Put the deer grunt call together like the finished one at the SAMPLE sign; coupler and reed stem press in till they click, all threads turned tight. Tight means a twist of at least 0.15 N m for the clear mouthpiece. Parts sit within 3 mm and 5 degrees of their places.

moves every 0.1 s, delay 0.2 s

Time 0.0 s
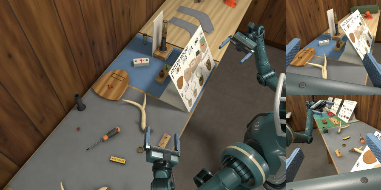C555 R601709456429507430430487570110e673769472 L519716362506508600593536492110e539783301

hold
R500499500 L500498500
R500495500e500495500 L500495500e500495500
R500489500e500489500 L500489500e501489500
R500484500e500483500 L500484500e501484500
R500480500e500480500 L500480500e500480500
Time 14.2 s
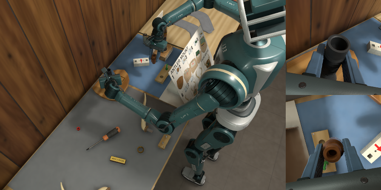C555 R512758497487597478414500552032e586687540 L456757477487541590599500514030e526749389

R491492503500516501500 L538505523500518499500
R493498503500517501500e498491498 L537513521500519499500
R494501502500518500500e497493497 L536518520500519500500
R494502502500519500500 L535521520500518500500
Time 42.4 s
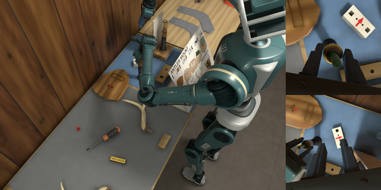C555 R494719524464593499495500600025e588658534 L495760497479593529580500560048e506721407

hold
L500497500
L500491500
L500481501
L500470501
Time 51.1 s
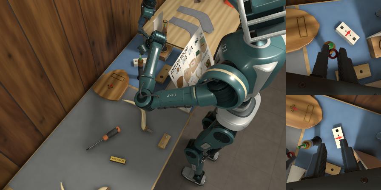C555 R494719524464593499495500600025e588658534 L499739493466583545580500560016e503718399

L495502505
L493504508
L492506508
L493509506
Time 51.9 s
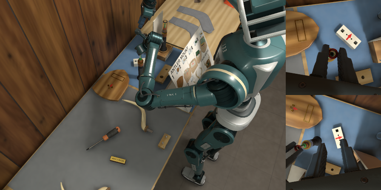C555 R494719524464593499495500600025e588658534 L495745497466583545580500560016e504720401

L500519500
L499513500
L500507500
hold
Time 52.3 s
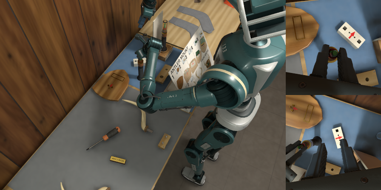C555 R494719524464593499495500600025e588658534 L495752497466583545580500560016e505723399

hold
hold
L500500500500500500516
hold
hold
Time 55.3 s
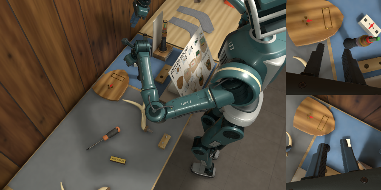C555 R484707508458591496478494597025e578654532 L485738469472588538576497565032e521714378

B494474543
B496480534
B497488522
hold
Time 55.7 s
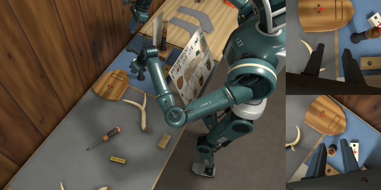C555 R483707497459591490464494593025e573654534 L490738459467588533566497575032e537714374

hold
L500500500
hold
hold
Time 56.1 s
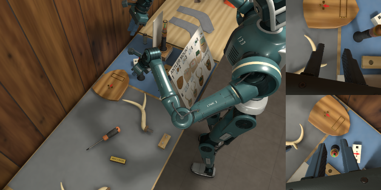C555 R483707494460591489462494592025e572654534 L491738457466588532564497577032e539714374

hold
hold
R500502500 L500502500
R500507500e500507500 L500507500e500507500
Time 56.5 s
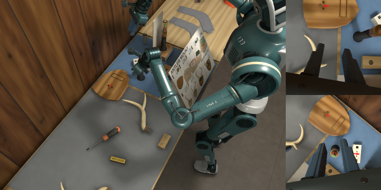C555 R483707494460591489462494592025e572654534 L491738457466588532564497577032e538714374

R500514500e500515500 L500514500e500515500
R500521500e500520500 L500521500e500520500
R500525500e500522501 L500525500e501522499
R500525500e500522501 L500525500e501523499
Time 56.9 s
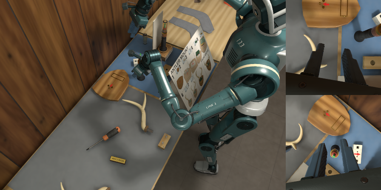C555 R483713494460591489462494592025e572659534 L491744457466588532564497577032e539719374

R500523500e500522500 L500523500e501522500
R500521500e500521500 L500521500e500521500
R500520500e500521500 L500520500e500520500
R500520500e500520500 L500520500e500520500
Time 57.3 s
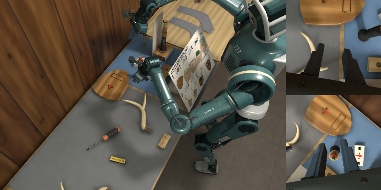C555 R483723494460591489462494592025e572669534 L491754457466588532564497577032e539729374

R500519500e500520500 L500519500e500520500
R500519500e500520500 L500520500e500520500
R500520500e500520500 L500520500e500520500
R500519500e500519499 L500518500e500519500
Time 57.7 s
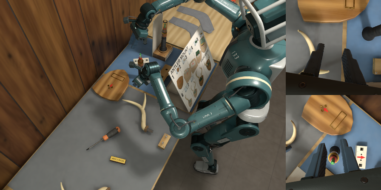C555 R483732494460591489462494592025e572678534 L491763457466588532564497577032e539738374

R500513500e501517499 L500513500e499517501
R500505500e501510499 L500506500e499509501
L500501500
hold
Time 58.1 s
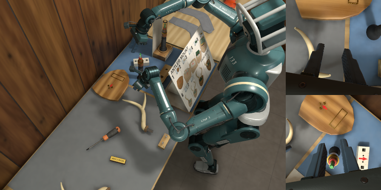C555 R483738494460591489462494592025e572684534 L491769457466588532564497577032e538745374

hold
hold
R500499507499499501500 L500500502501502500500
R501496516498498501533 L500500505503505501527
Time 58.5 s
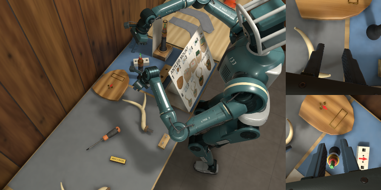C555 R483737494460591489462494592025e572684534 L491769457466588532564497577032e538744374

R502491531496496502500 L499500509505508502500
R503487542495495503500 L499500512507511502500
R503485549494494504500 L499500514508514502500
R503485551494493504500 L499499515508515503500
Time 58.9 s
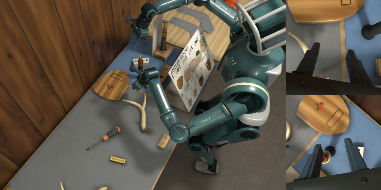C555 R483734507457589482457497590048e577685544 L491769460469585542573493568056e539746373

R503485551494493504500 L499499515508515503500
R504485552494493504500 L499500515509514502500
R506487551494494505500 L499500514509514502500
R509490551495495505500 L500500514509514503500
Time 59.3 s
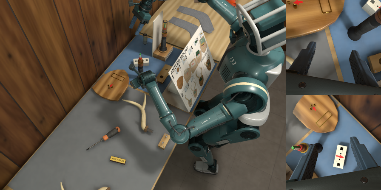C555 R485727529455584470448502585058e584690557 L490768467477578558586488550059e540748373

R514494551496496505500 L500501513509514503500
R519498551497497505500e523508523 L500501512510514503500
R521500551497497506500e524508522 L501501512510515503500
R521500550497498506500 L501501512509515503500
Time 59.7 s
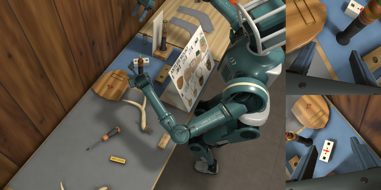C555 R491724551451578462443504582058e592695567 L490768472488568572595486528059e541751375

R521503549497498505500 L501501512509514503500
R520507546498497505500 L501501512509514502500
R519518538498497505500 L501501511509513502500
R518530530498497504500 L501501511509513503500
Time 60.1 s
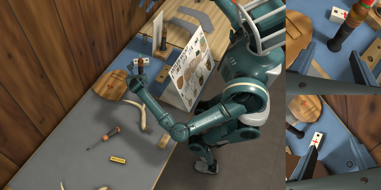C555 R500725572446572457439502579058e601700574 L491769478503557582599488505059e541754381

R517541523498497503500 L502502510509513503500
R517547518498497503500 L501501510509513502500
R517550516498497503500 L501501510508512502500
R517550515498497503500 L501501510508512503500
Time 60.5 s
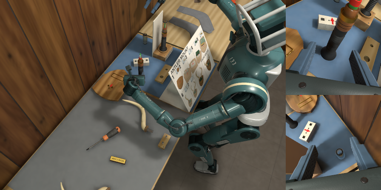C555 R509744584444567451435501576058e608710580 L491769483519544588598492482059e540756389

R516548515498497503500 L501501509508512503500
R514544514498498502500e504517501 L501501508507511502500
R511533511499498501500 L502501506505508501500
R507521507500499501500 L502500504504505501500
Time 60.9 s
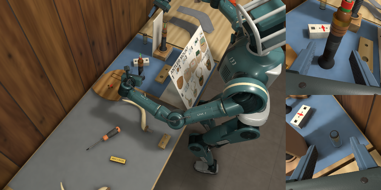C555 R515762589443564448432500574058e612720581 L492769486532536588594498467059e538754399

R503510502 L500500501502503501500
R501503501500500500500
L500500500
hold
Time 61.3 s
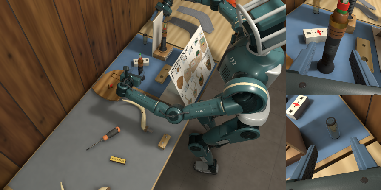C555 R517768591443563447432500573058e612722581 L492769487536533587592500462059e538752402

R499500499500500500491 L500501500500500500492
R497504496 L501504502
R493509492 L502507505
R488516487 L503511509
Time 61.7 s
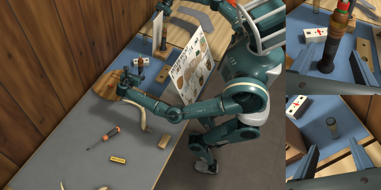C555 R517769590443563447432500573049e611722581 L492770487536533587592500462059e538752403

R484521483 L504513513
R484521483 L504512514
R484518484 L505509513
R485517485 L505506513
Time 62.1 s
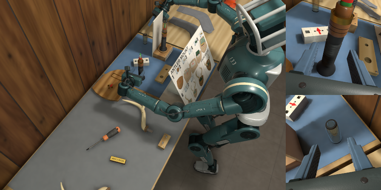C555 R511777584444563447431500573049e607726579 L494775492536533587592500462051e539753406

R485517486 L505505513
R485516487 L505504513
R486515487 L505505512
R490512490 L503504509
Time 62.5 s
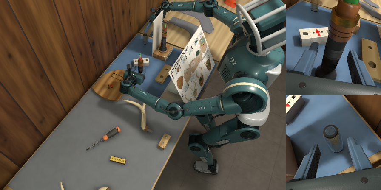C555 R503785577444563447431500573049e600730575 L496777498536533587592500462051e540754410

R493508494 L502502506
R497504497
hold
hold
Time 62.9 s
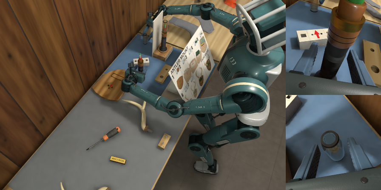C555 R501788574443563447431500573049e597732573 L497778501536533587592500462051e540754412

R500500500500500500460 L500501500499500500460
R500500500500500500460 L500501500499500500460
R500500500500500500460 L500500500500500500460
R500500500500500500462 L500499500500500500464
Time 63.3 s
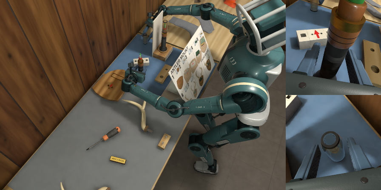C555 R501788574443563447431500573038e597732573 L497778500536534587592500462036e540754412

hold
L500500500
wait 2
R500495500
R500489500
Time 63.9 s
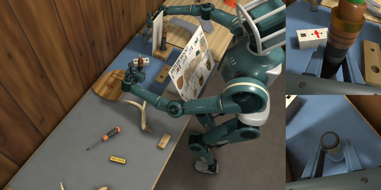C555 R501788574443563447431500573032e597732573 L497778500536534587592500462029e540754411

R501479501
R501470501
R502460502500502500500
R504454502499503500500
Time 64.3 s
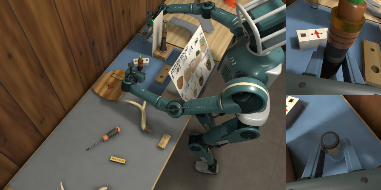C555 R501781575443563447432500573032e600728575 L497778500536534587592500462029e540754411

R505450504499503500500e517473509
R505448504500504500500
R505447504500504500500
R506447505500504500500
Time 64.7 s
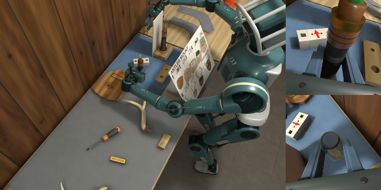C555 R502761576441563449435500576032e606717579 L497778500536534587592500462029e540753412

R506447505500504500500
R505448504500505500500
R504453498500505500500
R501459491500506500500
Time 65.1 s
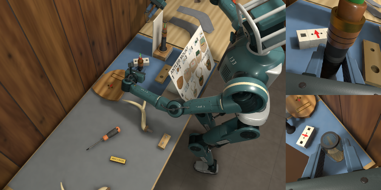C555 R505738578438563454440500580032e611708581 L497778500536534587592500462029e540754412

R496470477500508499500e507483499
R492481463500510499500e507484499
R489488455500511500500e505485498
R488491452500512500500e500482495
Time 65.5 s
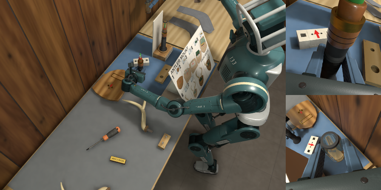C555 R504722571433564461449500586032e614701581 L497778501536534587592500462029e540754412

R488492451499512500500
R488492451499512500500
R489494451500511500500
R490498452500510500500
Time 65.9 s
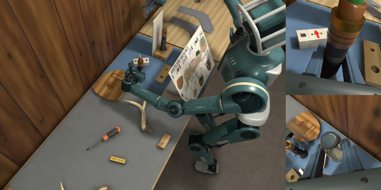C555 R499718551427563473465500594032e612692577 L497778500536534587592500462029e540754412

R491505454500507500500
R491510455499504500500e480481480
R491513455499503500500
R492513455500503500500
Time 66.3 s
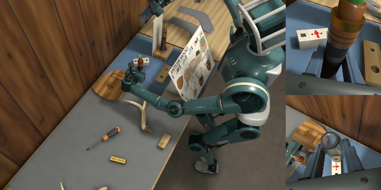C555 R495719530425563482477500597032e604683569 L497778500536534587592500462029e540754412

R493514455
R493514456500502500500
R493514458500502500500
R493512461500502500500
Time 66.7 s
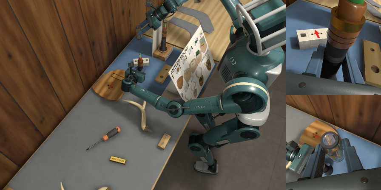C555 R491725508424563485480500598032e593679559 L497778500536534587592500462029e540754412

R495509471e484496479
R497505482499501500500
R499502492
hold
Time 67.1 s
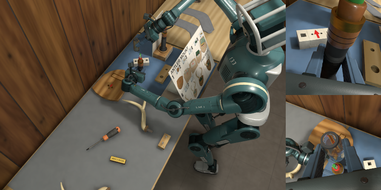C555 R488730496424563486482500598032e586677550 L497778500536534587592500462029e540754412

R500500500
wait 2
R503501501
R506502501
R510504502
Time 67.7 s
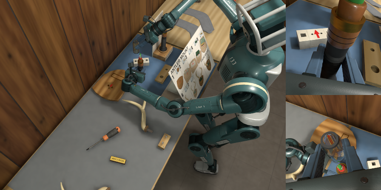C555 R489730495424563486483500598032e586677550 L497778500536534587592500462029e540754412

R513506502
R510508501
R505510501
R502515500
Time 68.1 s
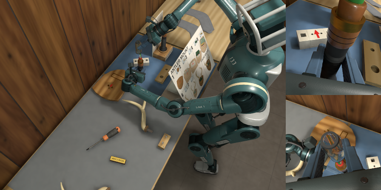C555 R493732495424563486482500598032e588677553 L497778500536534587592500462029e540754411

R501519500
R500522500e494508499
R499522500
R500521500
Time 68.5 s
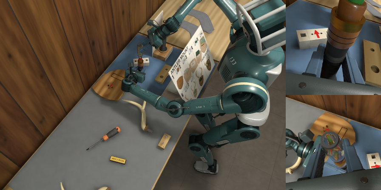C555 R494739495424563486482501598032e586681553 L497778500536534587592500462029e540754411

R500517500
R500511500
R500506500
hold
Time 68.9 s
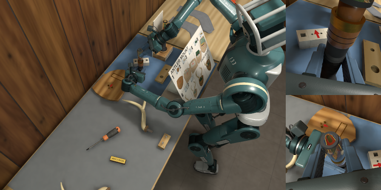C555 R494747495424563486482501598032e584685554 L497778500536534587592500462029e540754411

hold
R500501501
R500502501
R500502501501501500500
L500500500501500500500
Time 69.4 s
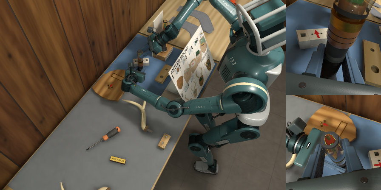C555 R494748495424563486482501598032e584685554 L497778501536534587592500462029e540754412

hold
R499502501
R500500500500500500500
hold
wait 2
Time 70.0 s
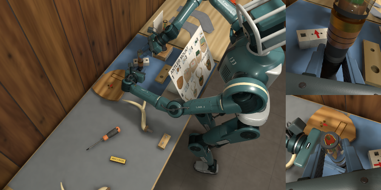C555 R494748495423563486483500599032e584686554 L497778501536534587592500462029e540754412

R500500500500500500519
hold
hold
hold
hold
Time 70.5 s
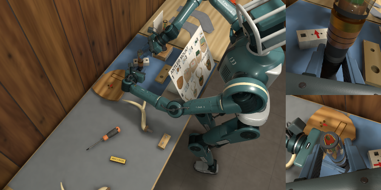C555 R494748495423563487483500599047e584686554 L497778501536534587592500462029e540754411

R499502500501499497500
R499503500503497494500
R499503500505495490500
R499502501506493486500
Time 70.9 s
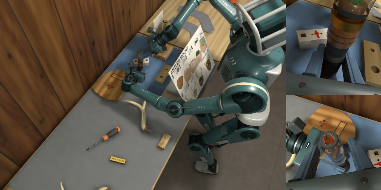C555 R494748495426565486482500598051e583684553 L497778501536534587592500462029e540754411

R500501499506492484500
R501502499506492484500
R501503499506492484500
R500501499506492484500
